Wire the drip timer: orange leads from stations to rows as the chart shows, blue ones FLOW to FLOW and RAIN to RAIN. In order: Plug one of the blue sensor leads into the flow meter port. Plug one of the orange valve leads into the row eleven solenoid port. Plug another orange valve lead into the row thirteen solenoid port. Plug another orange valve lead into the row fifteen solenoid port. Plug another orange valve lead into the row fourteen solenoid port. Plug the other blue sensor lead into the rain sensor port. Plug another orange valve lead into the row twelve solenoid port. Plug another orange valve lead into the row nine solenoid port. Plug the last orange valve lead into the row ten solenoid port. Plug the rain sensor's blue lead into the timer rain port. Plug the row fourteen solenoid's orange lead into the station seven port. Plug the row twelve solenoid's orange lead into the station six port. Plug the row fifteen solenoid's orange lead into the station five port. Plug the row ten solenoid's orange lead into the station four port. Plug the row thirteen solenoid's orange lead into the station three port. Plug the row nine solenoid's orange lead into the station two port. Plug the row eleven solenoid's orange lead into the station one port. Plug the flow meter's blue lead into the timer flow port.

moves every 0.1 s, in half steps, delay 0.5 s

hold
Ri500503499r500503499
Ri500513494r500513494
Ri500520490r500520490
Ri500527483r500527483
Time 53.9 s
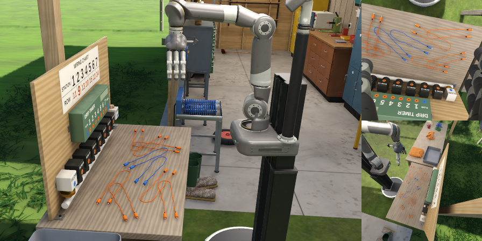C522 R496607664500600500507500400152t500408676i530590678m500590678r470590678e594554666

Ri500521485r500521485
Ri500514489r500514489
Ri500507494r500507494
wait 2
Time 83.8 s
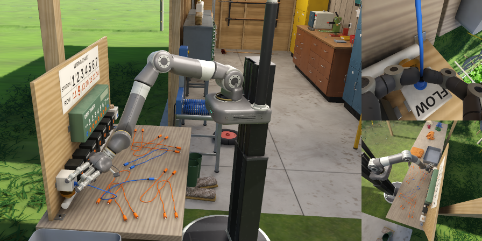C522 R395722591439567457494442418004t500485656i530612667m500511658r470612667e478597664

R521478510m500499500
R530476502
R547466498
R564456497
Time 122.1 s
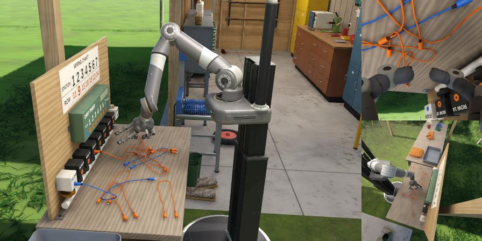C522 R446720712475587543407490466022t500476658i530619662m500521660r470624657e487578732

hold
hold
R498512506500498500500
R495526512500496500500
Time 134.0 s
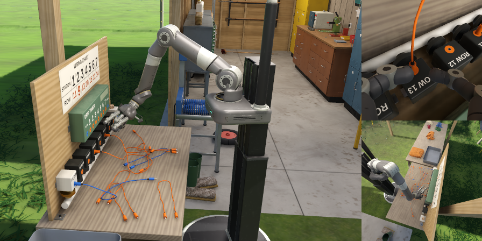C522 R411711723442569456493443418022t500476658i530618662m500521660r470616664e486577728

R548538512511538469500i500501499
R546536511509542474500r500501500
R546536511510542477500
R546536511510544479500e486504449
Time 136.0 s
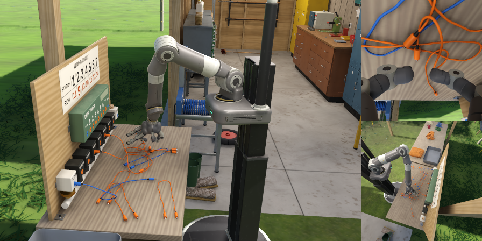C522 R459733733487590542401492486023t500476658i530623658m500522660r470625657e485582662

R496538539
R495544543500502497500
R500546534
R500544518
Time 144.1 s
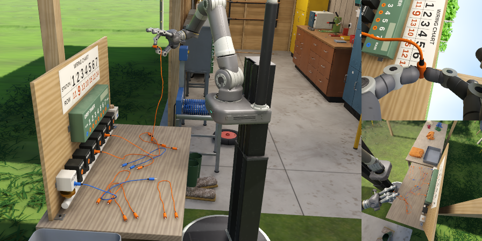C522 R465599771422524443483403483006t500484659i530593677m500513662r470592677e544534728

hold
hold
hold
hold
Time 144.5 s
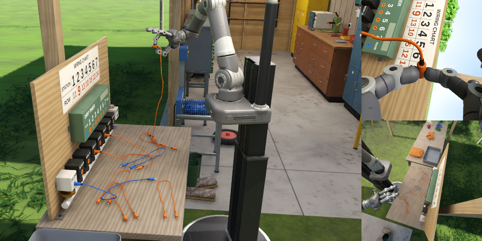C522 R465599771422524443483403483006t500484659i530594676m500513662r470594677e544534728

hold
hold
hold
hold
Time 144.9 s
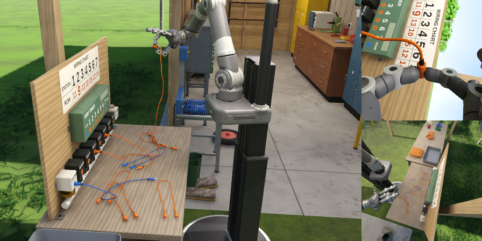C522 R465599771422524443483403483006t500484659i530594676m500513662r470594677e544534728

hold
R500502484502496501500
R499504465503494503500
R497498439505490504500
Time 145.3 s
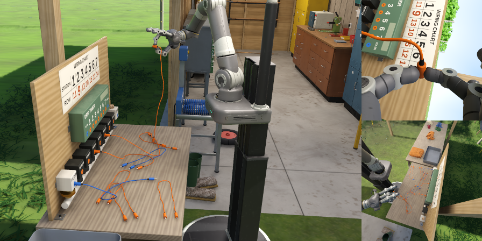C522 R465599771422524443483403483006t500484659i530594676m500513662r470594677e544534728

R497490418505486507500
R499482401503488505500t500513492m500479486r500501500
R499476388502490504500t500511493m500481488
R498480380t500514491m500477485
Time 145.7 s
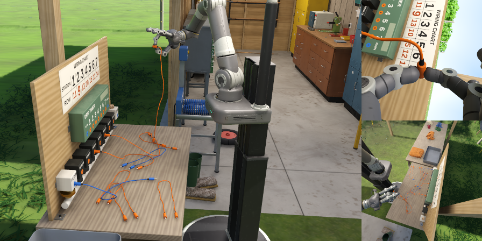C522 R465599770422524442484403482006t500484659i530594676m500513662r470594677e544534727

R497496381t500516490m500474482
R497534397501498498500t500518488m500471479
R496572422505496497500t500520486m500469476
R493602462510494495500t500522485m500466473
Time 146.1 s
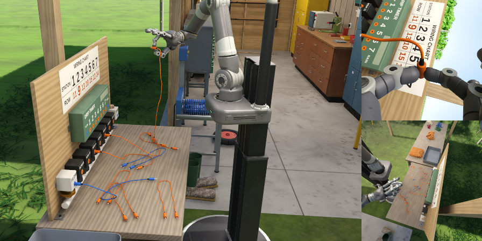C522 R464597750427522436490403478006t500484659i530594676m500513662r470595677e552529715

R491616495514494493500t500523483m500465471
R493620515517494493500
R495620524517492493500
R494618532519492493500
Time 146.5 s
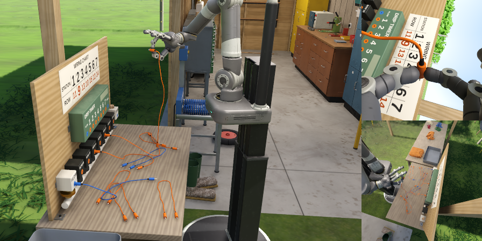C522 R464598727428522435491403477006t500484659i530594676m500513662r470595677e560527705

R492616540519494493500
R490612545519492493500e414546550
R486608549518492494500e414552547
R481606555518494494500
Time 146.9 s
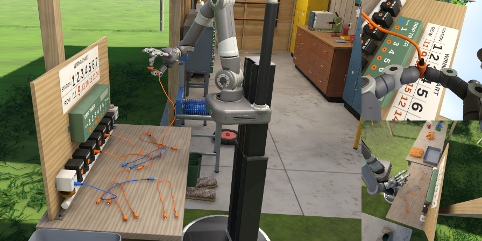C522 R463622723432531434489406468006t500484659i530594676m500513662r470595677e549529713

R477604560519494493500
R473600564521494494500
R469598566520494496500
R465596565520494496500
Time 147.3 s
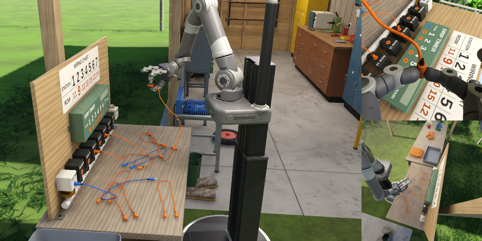C522 R461652733438544434488412453006t500484659i530594676m500513662r470595677e525542729

R461594567521494497500
R456592565521494497500
R453590563521494497500
R443590559520494499500
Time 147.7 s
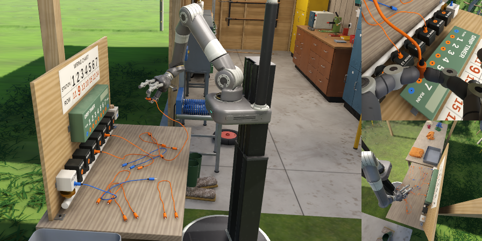C522 R456675746444554437488420441006t500484659i530594676m500513662r470595677e509556739

R434586554520494499500
R431580543517494499500
R428572531516496500500
R430550519513498501500
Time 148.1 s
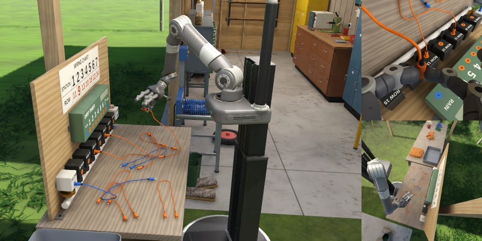C522 R447696761449564442491429430006t500484659i530594676m500513662r470595677e498574746

R436526510508500499500
R448508505
R462502501
R479498503502502501500t500521485m500466473
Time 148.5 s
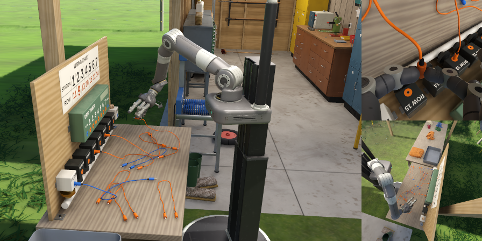C522 R433715772453571447495438421006t500484659i530594676m500513662r470595677e489592749

Rt500518487i500496501m500470478r500497501
Rt500515490i500492503m500475483r500495502
Rt500512493i500494502m500480487
Rt500511493i500500501
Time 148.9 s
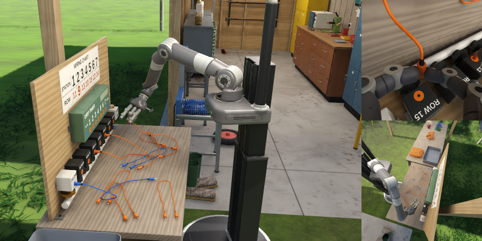C522 R421721774454574450495442419006t500484659i530594676m500513662r470595677e486599748

R493498502497498497500i500504499r500501499
R483496504494498495500
R475496507488496492500i500503498r500503498
R469494508485494490500
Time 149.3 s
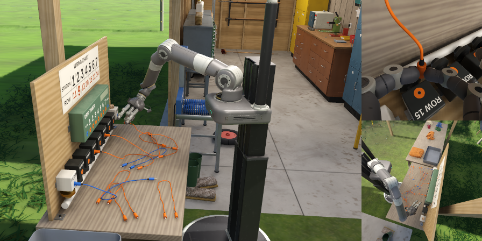C522 R419721774454574451495443418006t500484659i530590678m500513662r470593678e486599748

R467494508487494491500t500513492i500502499m500479486r500502499
R465496507491496495500t500511493m500481488
R470498504494498498500t500513492i500501500m500479486r500501500
R476498500t500511493m500481488
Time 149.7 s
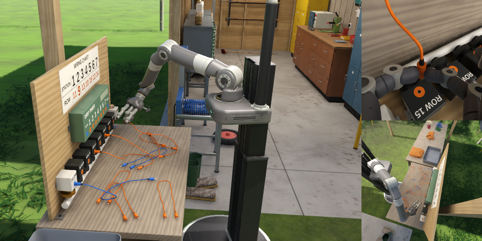C522 R417721775455574449495441419006t500484659i530591678m500513662r470591678e486601749

R486500501500500500500
hold
hold
hold
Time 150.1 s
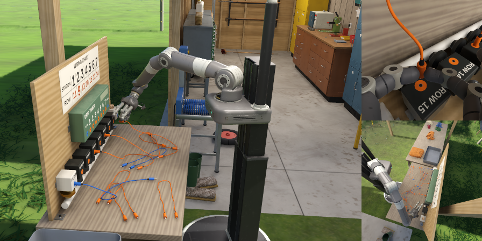C522 R410720776463571441494434425006t500484659i530594676m500513662r470593676e487613754

R497498500
R492500501
R489500501
R489500501
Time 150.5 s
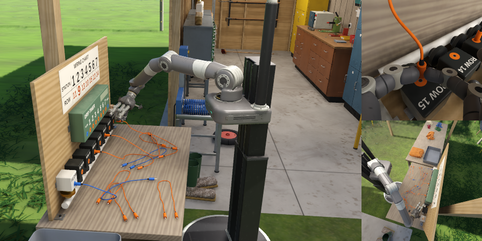C522 R407720776463571440494433426006t500484659i530594676m500513662r470594676e487617755

R492498501
R496500499
R497500500
R497500500
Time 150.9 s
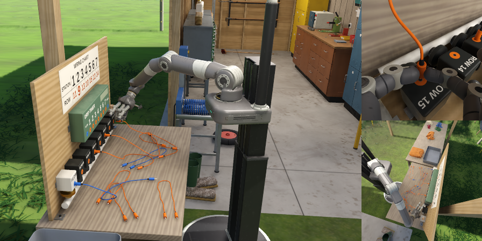C522 R406720776463571440494433426006t500484659i530594676m500513662r470594676e487619755

R496500499
R494498500
R494498500
R494498500t500514491m500477485
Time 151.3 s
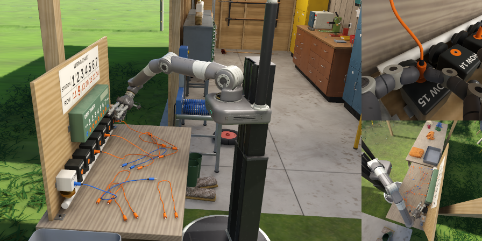C522 R404719776463571440494433426006t500484659i530594676m500513662r470594676e487620755

R494498500t500516490m500474482
Rt500518488m500471479
Rt500520486m500469476
Rt500522485m500466473
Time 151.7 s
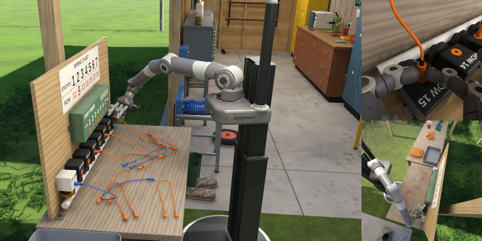C522 R404719777463571440494433426006t500484659i530594676m500513662r470594676e487621755

Rt500518488m500472480
R497498500t500506496m500489494
Rt500499500m500501500
Rt500498500m500502500
Rt500496500m500504500
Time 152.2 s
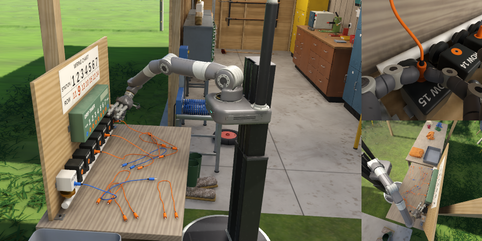C522 R403720777463571440494433426006t500484659i530594676m500513662r470594676e487621755

R501500498t500495500m500505500
Rt500497499i500515492m500504499r500515492
R506500500500504506500i500517491m500502499r500517491
R513502498501508511500t500500499i500517490m500500499r500517490
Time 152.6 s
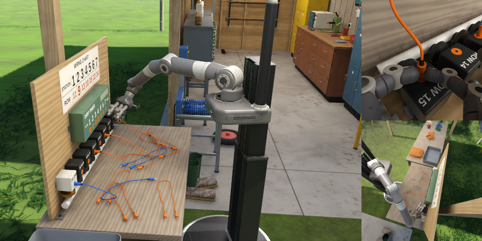C522 R403719777463571440494433426006t500484659i530594676m500513662r470594676e487621755

R521502494501512514500i500516489r500516489
R525502493501514517500i500513490r500513490
R521506491501510514500i500510492r500509492
R514510491502506510500r500505496
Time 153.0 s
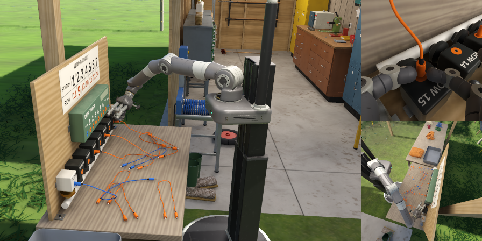C522 R403719776463571440494433426015t500480659i530597675m500518661r470597675e487621755

R504508493
hold
hold
hold
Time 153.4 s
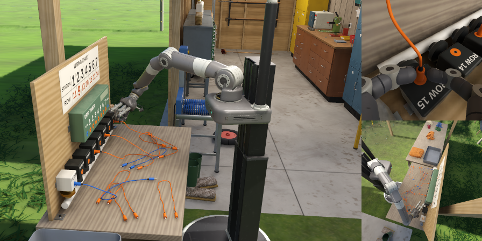C522 R407720776451566444495433426015t500480658i530619662m500518660r470620661e487611754

Rt500505500m500495500
hold
Rm500495500
Rt500499500m500495500
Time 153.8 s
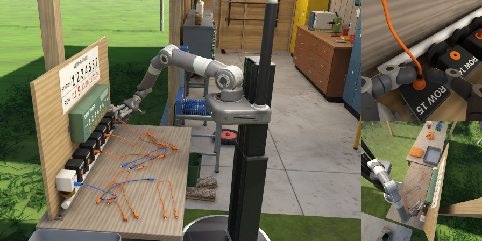C522 R408721774446565446496434425015t500480658i530624657m500518660r470625657e487608754

Rm500495500
Rt500503498i500499501m500495497
Rt500510495i500495504m500488492r500496503
Rt500511493i500493506m500486490r500491507
Rt500511495i500493506m500485491
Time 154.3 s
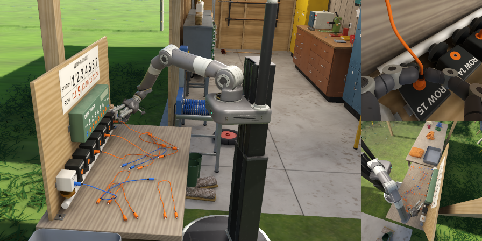C522 R408721774447565446496434425006t500484658i530624657m500513660r470624657e487608754

Ri500492506r500492506
R497498500i500492506r500492506
R490496499i500492506r500492505
R483496501t500511494i500492505m500483489r500492505
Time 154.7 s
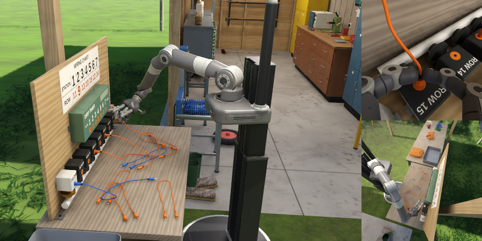C522 R408721774447565446496434425002t500484657i530623658m500510659r470623658e487608754

R477494502t500513493m500479487r500492505
R473494501t500515491i500497502m500476484r500492505
R470492501t500517489i500495502m500474481r500492504
R470490501t500519488m500471478r500494503
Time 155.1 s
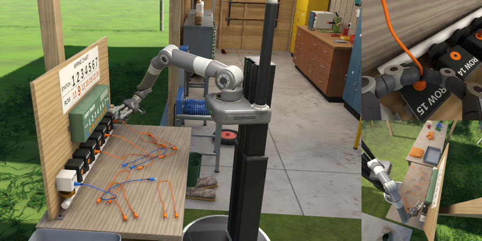C522 R408721774447565446495434425001t500486657i530612667m500510659r470612667e487609754

Rt500520487i500497502m500468476r500496502
Ri500495502r500496502
hold
R472488502500500503500i500497501
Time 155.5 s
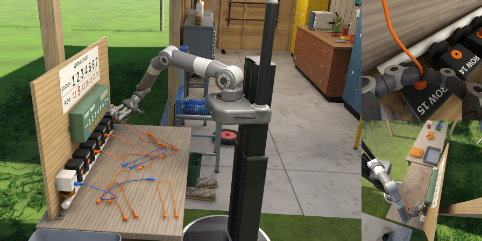C522 R407722774447565445495433425000t500486657i530606671m500510659r470602673e487610754

R477492502t500518489i500504498m500472479r500502499
R493496502500500500500t500507495i500513493m500486490r500514492
R499500502t500495500i500523485m500505499r500522487
R499500502t500490501i500523484m500512501r500521486
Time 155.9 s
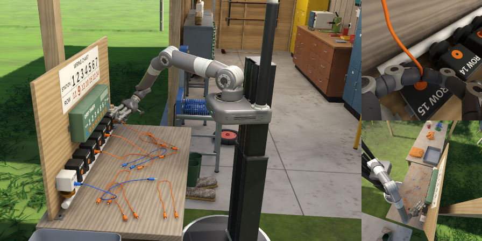C522 R407722774447565446495433426000t500486656i530599675m500509659r470596676e487610754

Rt500489503i500515489m500513502r500516489
Rt500492502m500511502r500510492
R503498500t500497501i500502498m500504501r500506495
R506490505m500500501
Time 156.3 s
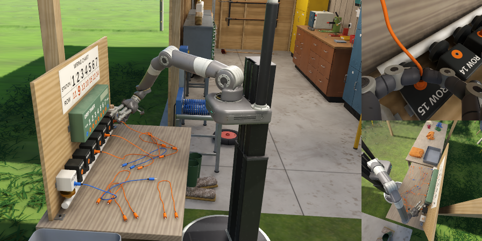C522 R407722774447565446495433426000t500486657i530602673m500509659r470599674e487610754

R509484514t500501500m500498500
R511482518
R516480512
R524478503
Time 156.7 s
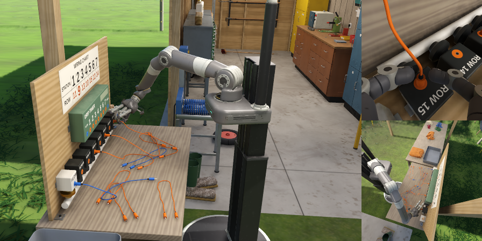C522 R406722774447565445495433426024t500476658i530624658m500523660r470623659e487610754

R538472499
R554462496
R565452495
R571450495
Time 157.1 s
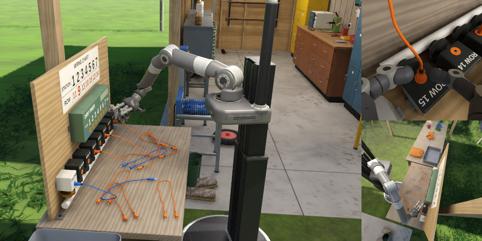C522 R409718778447565446495433426022t500476658i530625657m500521660r470625657e488607755

R566460494506490500500
R557478489517474499500
R544496485524464500500
R534508485527458502500
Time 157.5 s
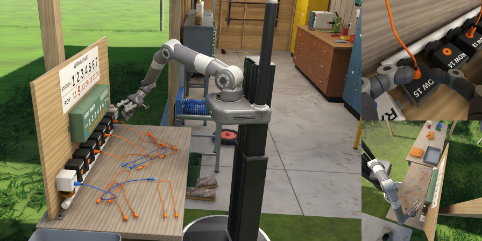C522 R418711777447565446495434425022t500476658i530625657m500521660r470625657e492594754

R532514485527456505500
R530516484525456508500
R529514482523456510500
R530514484522456508500
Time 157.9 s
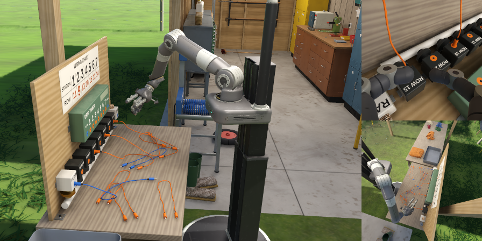C522 R432704775453569446504440420022t500477658i530625657m500521660r470625657e493585750

R530516484519456511500e482502471
R532516485518456513500e485502474
R533516483515456513500
R532514485514454515500
